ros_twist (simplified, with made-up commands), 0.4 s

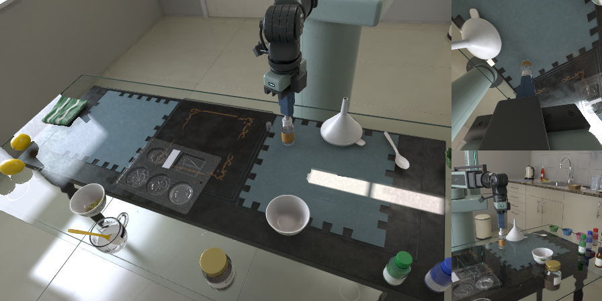R 631 146 118, 0 0 -100, 98 -19 0, 0. Camera 1136 413 628, -47 -48 -74, -55 82 -18

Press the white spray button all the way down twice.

twist: {linear: {x: -0.001, y: 0.000, z: -0.026}, angular: {x: 0.00, y: 0.00, z: 0.00}}
gripper: {position: 0.000}
